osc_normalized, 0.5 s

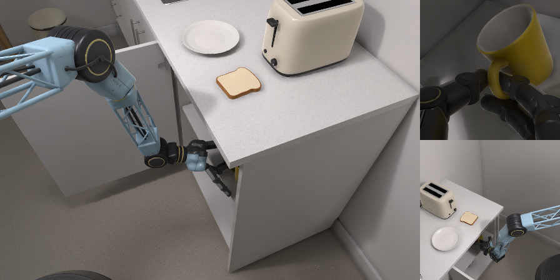R 771 -359 596, 48 -82 -32, -79 -24 -57, 0, tips 0 -11 175, 30 126 155, 0 10 174, -30 -1 168. Camera 74 -552 1583, 59 23 -77, 37 -93 0

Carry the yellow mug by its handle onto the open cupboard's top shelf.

[0.000, 0.000, 0.000, 0.000, 0.000, 0.000, 0.76, 0.000, -0.083, 0.004, 0.000, 0.000, 0.000, 0.000, 0.103, 0.035, 0.000, -0.098, -0.065]
